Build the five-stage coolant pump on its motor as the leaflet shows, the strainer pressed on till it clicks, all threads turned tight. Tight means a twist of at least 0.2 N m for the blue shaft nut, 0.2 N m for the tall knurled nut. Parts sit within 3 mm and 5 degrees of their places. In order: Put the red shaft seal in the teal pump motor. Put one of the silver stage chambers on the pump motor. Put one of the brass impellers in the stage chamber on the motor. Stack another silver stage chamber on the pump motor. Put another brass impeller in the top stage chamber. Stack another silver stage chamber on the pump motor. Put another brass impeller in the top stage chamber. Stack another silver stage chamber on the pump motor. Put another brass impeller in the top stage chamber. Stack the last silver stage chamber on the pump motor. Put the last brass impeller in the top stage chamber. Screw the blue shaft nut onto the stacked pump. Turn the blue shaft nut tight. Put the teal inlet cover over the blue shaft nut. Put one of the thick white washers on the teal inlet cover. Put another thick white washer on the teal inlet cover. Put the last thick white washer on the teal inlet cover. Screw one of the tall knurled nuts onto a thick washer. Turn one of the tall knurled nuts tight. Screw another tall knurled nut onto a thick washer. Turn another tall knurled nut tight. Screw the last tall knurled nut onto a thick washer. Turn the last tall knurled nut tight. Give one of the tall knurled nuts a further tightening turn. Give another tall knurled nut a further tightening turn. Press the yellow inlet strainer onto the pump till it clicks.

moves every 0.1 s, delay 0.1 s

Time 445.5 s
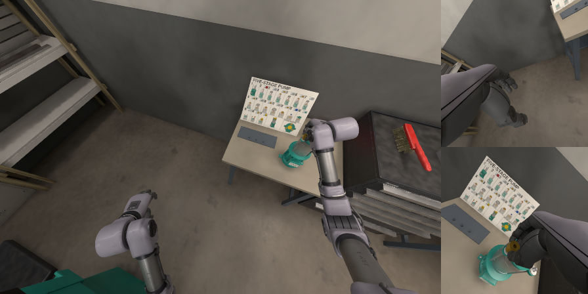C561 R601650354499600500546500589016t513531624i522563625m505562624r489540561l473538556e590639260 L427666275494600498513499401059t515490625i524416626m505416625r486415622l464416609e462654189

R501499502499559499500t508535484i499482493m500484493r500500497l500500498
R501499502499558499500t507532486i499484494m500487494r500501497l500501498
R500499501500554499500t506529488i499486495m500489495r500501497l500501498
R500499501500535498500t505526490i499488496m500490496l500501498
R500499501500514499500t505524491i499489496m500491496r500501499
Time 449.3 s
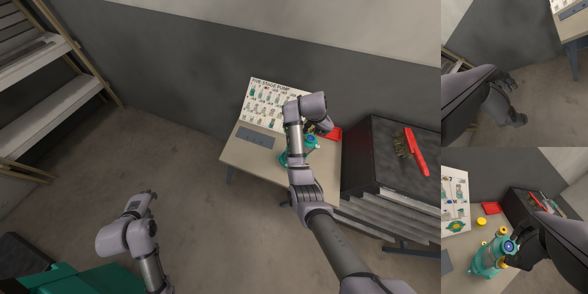C561 R606639348500600500599500516031t515523624i523570625m505570625r489540566l473538559e575629272 L433665266495600498514499401059t515490625i524416626m505416625r486415622l464416609e469653180

B486440527
B485436529
B485434530
B485433530
B485434530
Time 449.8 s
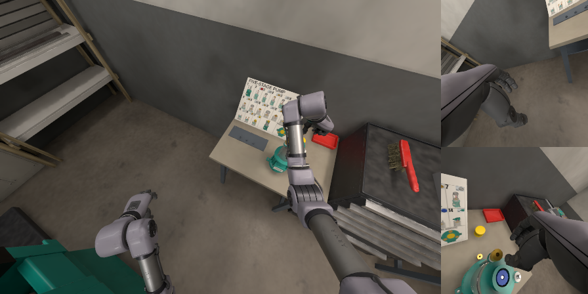C561 R611641353500600500599500517031t515523624i523570625m505570625r489540566l473538559e580630277 L439667270495600498515499401059t515490625i524416626m505416625r486415622l464416609e475655184

B486438528
B487443526
B488449523
B490457519
B492468514
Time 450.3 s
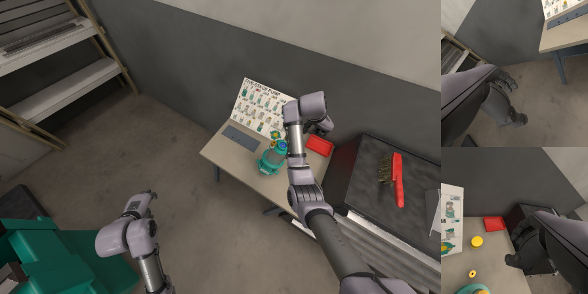C561 R605640349501600500599499515031t515523624i523570625m505570625r489540566l473538559e572629273 L431666269495600498513499401059t515490625i524416626m505416625r486415622l464416609e465654182

B494478510
B497489506
hold
hold
hold
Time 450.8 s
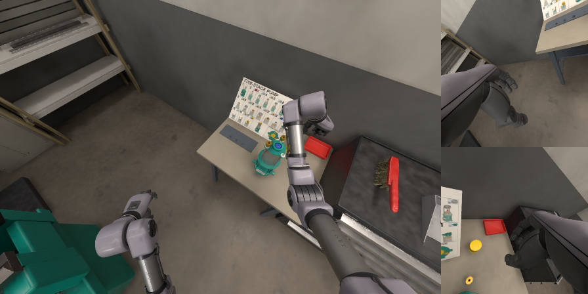C561 R605639346500600500599500514031t515523624i523570625m505570625r489540566l473538559e573628270 L431665267495600498512499401059t515490625i524416626m505416625r486415622l464416609e465653180

hold
hold
hold
R499502500500497500500t500497500i500503500m500504500
R499504500500494500500t500496500i500504500m500505500
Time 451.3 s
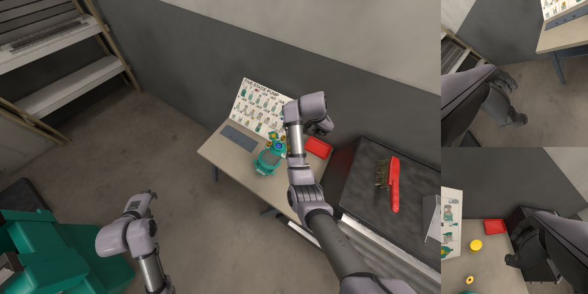C561 R606639346500600500599500516033t515523624i523571625m505571625r489540566l473538559e573629269 L431665267495600498512499401059t515490625i524416626m505416625r486415622l464416609e465653180

R499507500500491500500
R498509500500488500500
R497512500500485500500
R496514500500483500500
R496514500500481500500
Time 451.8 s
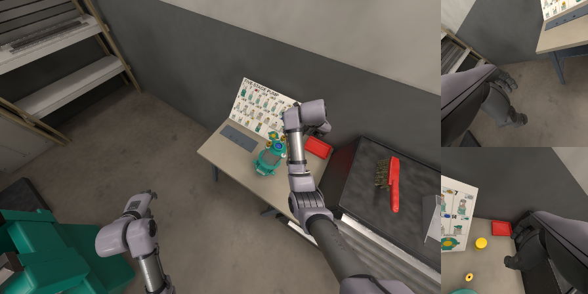C561 R604645346500600500592500539040t515520624i523574625m505574625r489540566l473538559e575634264 L431665267495600498512499401059t515490625i524416626m505416625r486415622l464416609e465653180

R496514501500481500500
R497515501500481500500
R497515501501481501500
R497514500501481501500
R496514500500481500500
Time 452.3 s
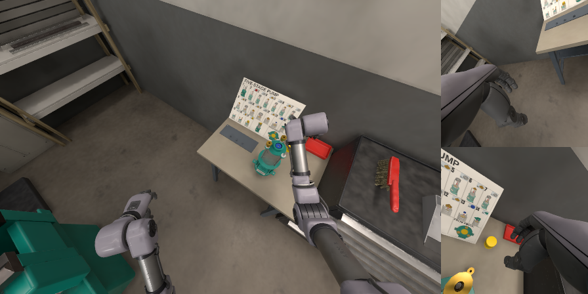C561 R603652346500600500576500565040t515520624i523574625m505574625r489540566l473538559e579638257 L431665267495600498512499401059t515490625i524416626m505416625r486415622l464416609e465653180

R496515500500480500500
R496515500500480500500
R497514500500481500500
R496514501500481500500
R496514501500481501500
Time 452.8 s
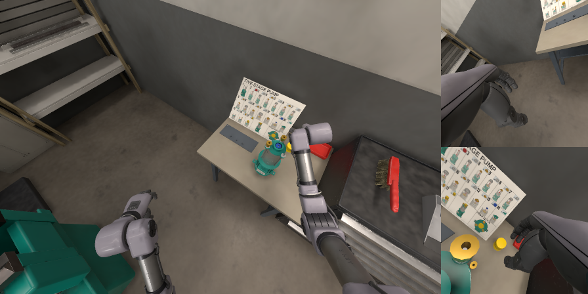C561 R600659346501600500547500588040t515520624i523574625m505575625r489540566l473538559e585641249 L431665267495600498512499401059t515490625i524416626m505416625r486415622l464416609e465653180

R497514500501481501500
R497514500501481500500
R496515500500481500500
R496515501500482501500
R497515501500481501500
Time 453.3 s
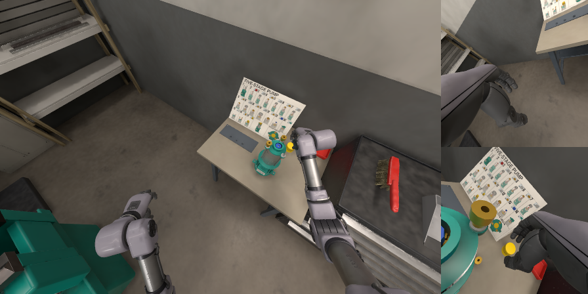C561 R598667346500600500514500599040t515520624i523574625m505575625r489540566l473538559e592641244 L431665267495600498512499401059t515490625i524416626m505416625r486415622l464416609e465653180

R497514500500481500500
R496513500500482500500
R497512500500484500500
R498511501501485501500
R498510501500488501500
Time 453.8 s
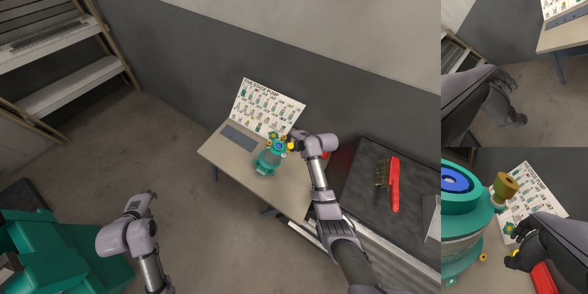C561 R597675347500600500478500598040t515520624i523574625m505575625r489540566l473538559e597639244 L431665267495600498512499401059t515490625i524416626m505416625r486415622l464416609e465653180

R498510501500490500500
R497515500500490500500
R497522500500488500500
R497528500500485500500
R497532501500483500500
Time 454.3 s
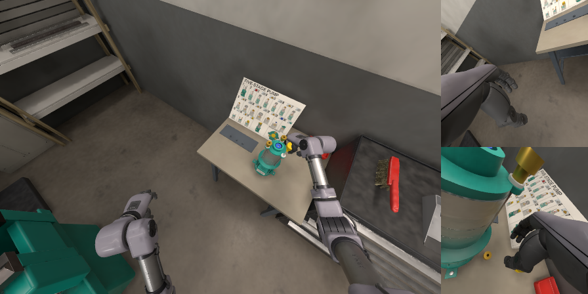C561 R595683347500600500460500592040t515520624i523574625m505575625r489540566l473538559e596639245 L431665267495600498512499401059t515490625i524416626m505416625r486415622l464416609e465653180

R497532501500483500500
R497531500500484500500
R497525500500487500500
R498520500501489500500
R498515500501492500500
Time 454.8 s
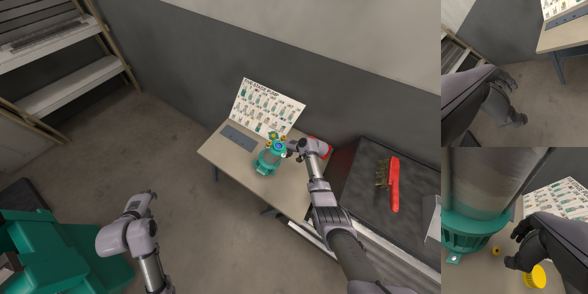C561 R594699347500600500436500577040t515520624i523574625m505575625r489540566l473538559e593636252 L431665267495600498512499401059t515490625i524416626m505416625r486415622l464416609e465653180

R499510500500495500500
hold
R500501500
hold
hold
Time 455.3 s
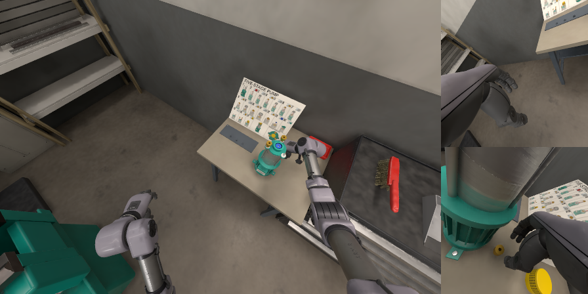C561 R593702347500600500432500573040t515520624i523574625m505575625r489540566l473538559e591635256 L431665267495600498512499401059t515490625i524416626m505416625r486415622l464416609e465653180

hold
R498506499500502500500
R496512497500504500500
R494516495500505500500
R495516495500505499500
R496516497
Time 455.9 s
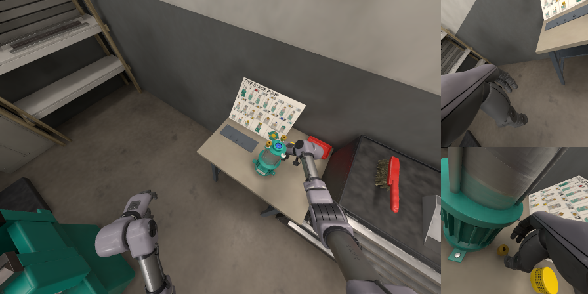C561 R592707346500600500436500577040t515520624i523574625m505575625r489540566l473538559e589637254 L431665267495600498512499401059t515490625i524416626m505416625r486415622l464416609e465653180

R498516498500502500500t500501500i500499500m500499500
R499513500t500505500i500496500m500496500
R500510499t500508500i499492500m500492500
R499506500t500510500i499490500m500490500
Rt500501500i500498500m500498500
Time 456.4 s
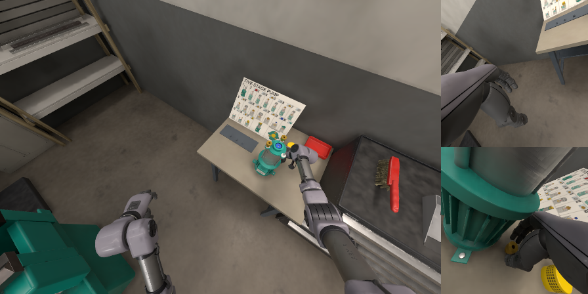C561 R591714345500600500438500578028t515526624i522568625m505569625r489540566l473538559e587637255 L431665267495600498512499401059t515490625i524416626m505416625r486415622l464416609e465653180

Rt500504499i500499499m500499499r500500499
Rt501510498i500496499m500496499r500500497l500500498
Rt501517496i499492499m500492498
Rt501514496i499492498r500500497l500500497
Rt501514496i499491498m500493498r500500497
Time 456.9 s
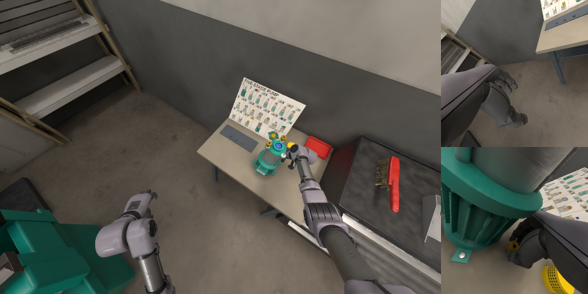C561 R591714345500600500438500578018t515531623i522565625m505565625r489540563l473538558e587637255 L431665267495600498512499401059t515490625i524416626m505416625r486415622l464416609e465653180

Rl500500498
Rr500500497l500500498
Rl500500498
R501499500r500501497l500501498
R502493502
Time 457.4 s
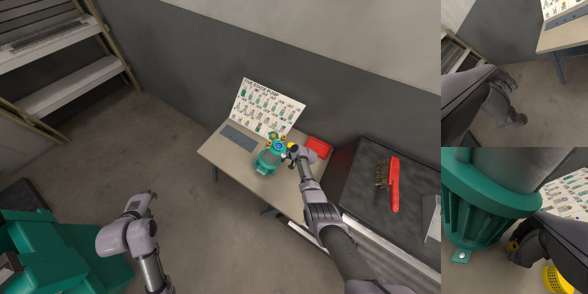C561 R591714345500600500438500578018t515531624i522565625m505564625r489540559l473538554e587637255 L431665267495600498512499401059t515490625i524416626m505416625r486415622l464416609e465653180

R502486503
R503479504m500493497r500501499l500501498
R503474503
R502468502
R500462500t502514496r500501499l500501499
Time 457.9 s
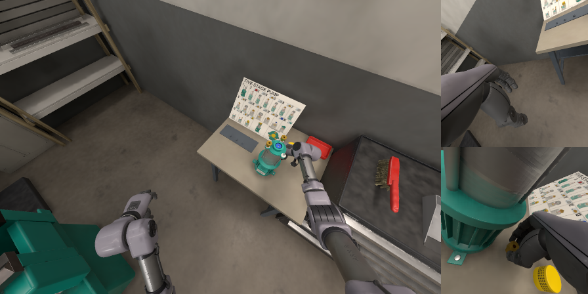C561 R592706346500600500438500578018t515531624i522565625m505564625r488542557l472539552e590637253 L431665267495600498512499401059t515490625i524416626m505416625r486415622l464416609e465653180

R499454500
R500448499
R500444499
R500445499
R499444499
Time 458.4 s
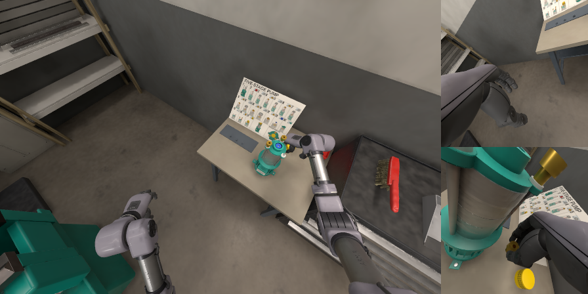C561 R592678346501600500438500578018t515531624i522565625m505564625r488543556l472540551e599636248 L431665267495600498512499401059t515490625i524416626m505416625r486415622l464416609e465653180

R498444499
R498449498
R498454497
R498462497
R498471496
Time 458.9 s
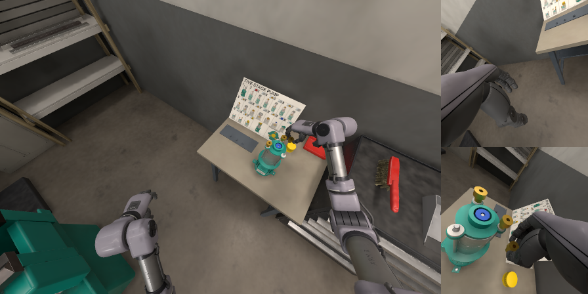C561 R591651344500600500438500578018t515531624i522565625m505564625r488543556l472540551e606630251 L431665267495600498512499401059t515490625i524416626m505416625r486415622l464416609e465653180

R496477494
R493481490
R489484485
R486486479
R482489473
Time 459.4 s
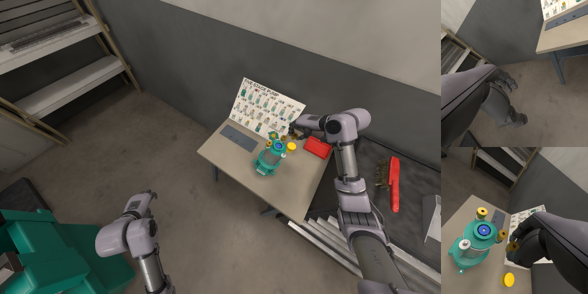C561 R588641340500600500438500578018t515531624i522565625m505564625r488543556l472540551e609628250 L431665267495600498512499401059t515490625i524416626m505416625r486415622l464416609e465653180

R479492468
R480496470
R483499475
R488499482
R492499489
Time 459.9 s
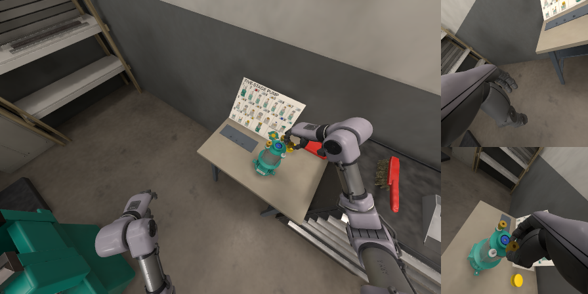C561 R577637324500600500438500578018t515531624i522565625m505564625r488543556l472540551e614630239 L431665267495600498512499401059t515490625i524416626m505416625r486415622l464416609e465653180

R496500495
hold
R500500500
hold
hold
hold
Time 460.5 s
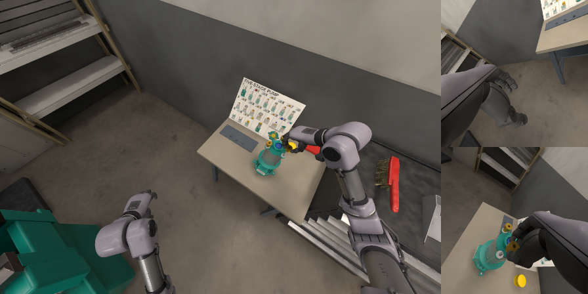C561 R576637322500600500438500578018t515531624i522565625m505564625r488543556l472540551e614630238 L431665267495600498512499401059t515490625i524416626m505416625r486415622l464416609e465653180

hold
R500501500
R500503499500500501500
R501505499
R501505499500500501500
R500505500
R500505500500500501500
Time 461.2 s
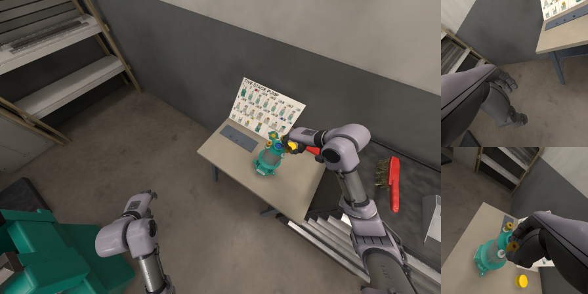C561 R576639322499600500438499578018t515531624i522565625m505564625r488543556l472540551e616630237 L431665267495600498512499401059t515490625i524416626m505416625r486415622l464416609e465653180

R500506500
R500506500
R500506500
R500505500
R500505500
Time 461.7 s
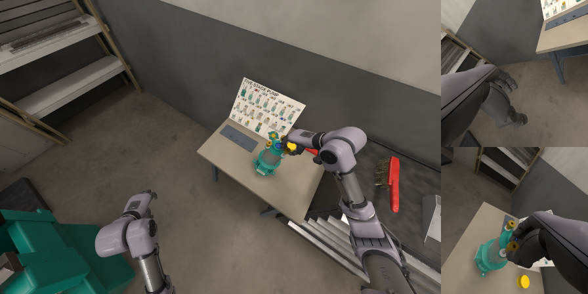C561 R576643322498600500438499578018t515531624i522565625m505564625r488543556l472540551e615631235 L431665267495600498512499401059t515490625i524416626m505416625r486415622l464416609e465653180

R500505500
R500506500
R500506500
R500506500
R500505500
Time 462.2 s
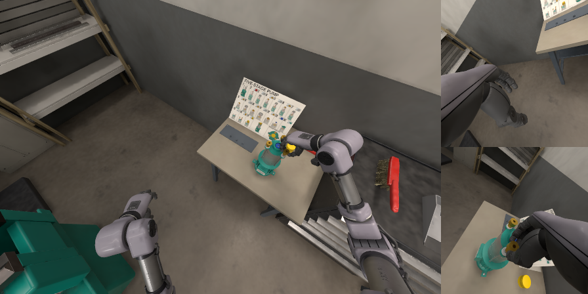C561 R576646322498600500438499578018t515531624i522565625m505564625r488543556l472540551e614633234 L431665267495600498512499401059t515490625i524416626m505416625r486415622l464416609e465653180

R500504500
Ri499491497m500494498
hold
R500500500
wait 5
R500500500500525500500t503524491i499486496m500489496r500500501l500500501
R499500501500549500500t505536482i498480492m500483492
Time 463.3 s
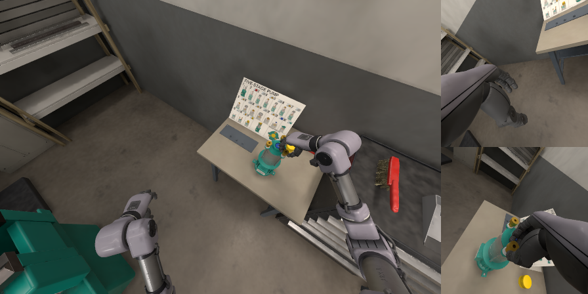C561 R576646322498600500440499580017t515531624i522565625m505563625r488543556l472540551e610636233 L431665267495600498512499401059t515490625i524416626m505416625r486415622l464416609e465653180

R498500501501559500500t505537482i498479492
R499499501500558500500t505537481i498478491m500483492
R499499501500559499500r500500499l500500499
R499500502499560499500t505535483i498480492m500485493
R499500502499560499500t505532486i499482493m500487494
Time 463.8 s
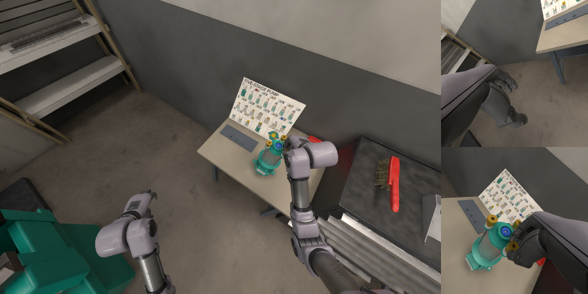C561 R575647322498600502540499592016t514532624i522564625m505562625r488543556l472540551e562650238 L431665267494600498512499401059t515490625i524416626m505416625r486415622l464416609e465653180

R500500502499558499500t504525490i499486495m500490495
R500500501500542498500t502510497i500495498m500496498
R500500501500521498500t500500499i500501500m500500501
R501500501498488500500t501500500m500501500
R501500501497458500500t501500500i500501500
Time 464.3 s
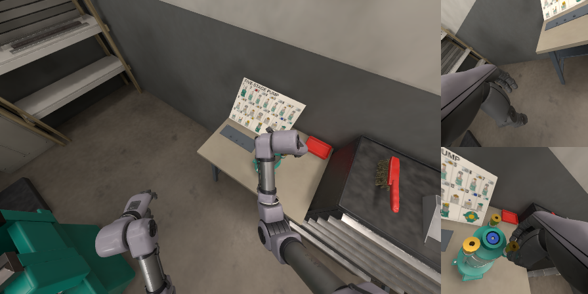C561 R575647322501600502590498544019t514530624i522565625m505564625r488543556l472540551e550646244 L431665267495600498512499401059t515490625i524416626m505416625r486415622l464416609e465653180

R501500500498442500500t500501500
R500500500500438500500t499499500i500502500m500502500
R501499500501438500500t499497499i500504500m500504500
R501499499501439500500i500502500
R500499499500442501500m500501500
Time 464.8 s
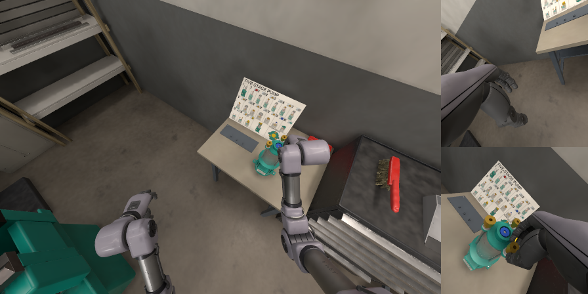C561 R576647323501600500519500598025t514527624i522567625m505566625r488543556l472540551e574650236 L431665267495600498512499401059t515490625i524416626m505416625r486415622l464416609e465653180

R499500499499441501500t500498500r500498504l500499504
R500500498499441502500t501499501m500501500r500497506l501497505
R501500499499439502500t501498501i500501500m500500501r500498509l501498508
R502499500500439502500t501502501i500498501m500497501
R501498501500440502500t500504500i500497500m500495500r500500504
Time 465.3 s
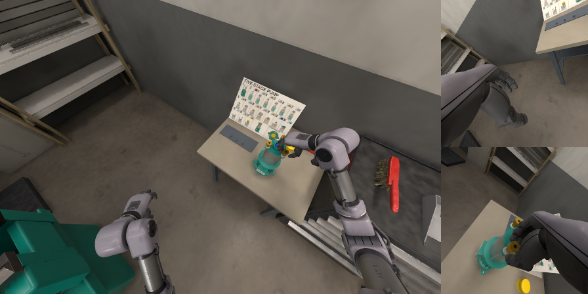C561 R576647322502600500416502555029t515524624i522568625m505568625r489540564l473537558e613631241 L431665267495600498512499401059t515490625i524416626m505416625r486415622l464416609e465653180

R500499500500454502500t500505500i500496500m500494499
R499499500500478501500t500504500i500495500m500499500
R500500499499511500500t500504500
R500501499499539500500t501510498i500496499m500495498r500500499l500500499
R500501499500555500500t503525491i499489496m500487495r500500497l500500498
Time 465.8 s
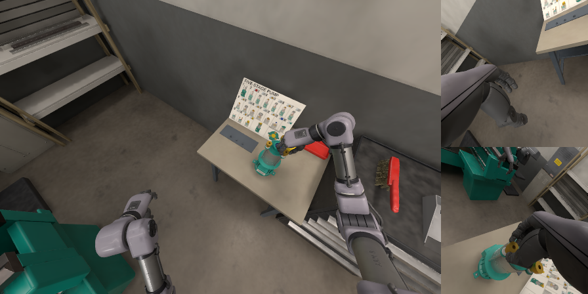C561 R576647322501600500402501522020t514529624i522564626m505564626r489540566l473538559e611630244 L431665267495600498512499401059t515490625i524416626m505416625r486415622l464416609e465653179

R499501500500559500500t506536482i499481492m500481490l500500497
R499500501501560500500t506534484m500482491r500500497
R499500501501561500500t506535484i498480492m500481491r500500497l500500498
R499499501501561500500r500500497l500500498
R500499502500561500500t506534485i498481493m500483493r500500497l500500498
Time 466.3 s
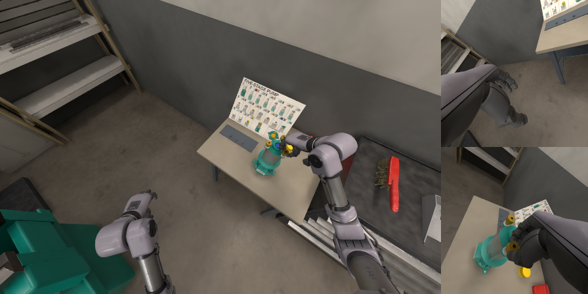C561 R575647322500600500472500596016t514531624i522563625m505562625r489540561l473538556e593645234 L431665267495600498512499401059t515490625i524416626m505416625r486415622l464416609e465653180

R500500501500560500500t505531487i499484494m500485494r500501497l500500498
R500500501500560499500t505527490i499486496m500488495r500501497l500501498
R500500501499561498500t504523491i499489496m500490495l500501498
R500500501499559498500t503519494i499491497m500492497r500501499
R500500501499546499500t501509498i500496499m500496499
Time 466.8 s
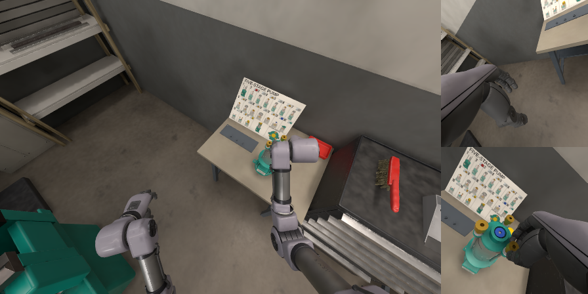C561 R576647322499600500572501569017t515531624i522563625m505561625r488541557l473539553e552647243 L431665267494600498512499401059t515490625i524416626m505416625r486415622l464416609e465653180

R500500501500526499500t499500500i500499500m500499500r500500501l500499501
R500500500500495499500i500501500m500500499r500499501
R499500500499463500500t501501500m500501500
R500501499499445500500t501500500i500501500
R500500500500439500500t500499500i500502500m500502500
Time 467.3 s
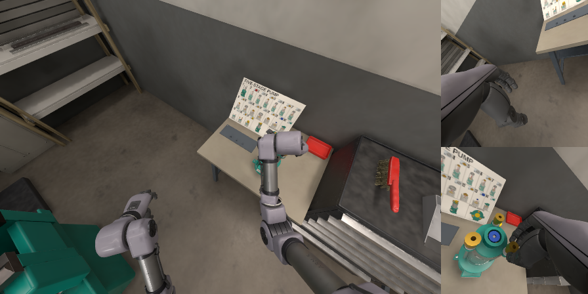C561 R576647322500600499570501571021t514528624i522565625m505563625r488541558l473538553e557649240 L431665267495600498512499401059t515490625i524416626m505416625r486415622l464416609e465653179

R500499500501440500500t500495499i500505499m500506499r500500501l500500501
R500499499501440500500i500504500r500499504l500500503
R500499498500442501500r500499506l500500504
R500500498499443502500t501500500i500500501r500500506l500500504
R500500499499442502500i500499500m500500501l500500503
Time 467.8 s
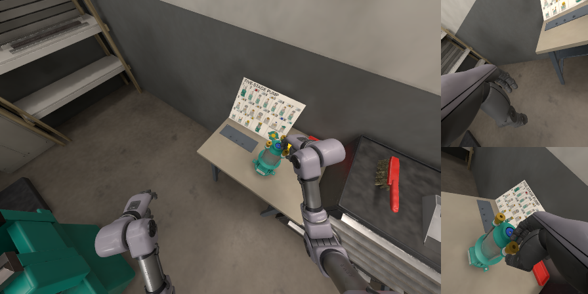C561 R575647322502600500470501595031t514523624i522569625m505569625r489540563l473538557e601641234 L431665267495600498512499401059t515490625i524416626m505416625r486415622l464416609e465653180

R501500499499441502500t500501501
R501499500500440502500t500502501i500496500m500498501r500500501l500500501
R501499501500440502500t500504500i500495500m500495500
R501499501500451502500t500505500i500495500m500494500
R500499501500473501500t500505500i500496500m500494500
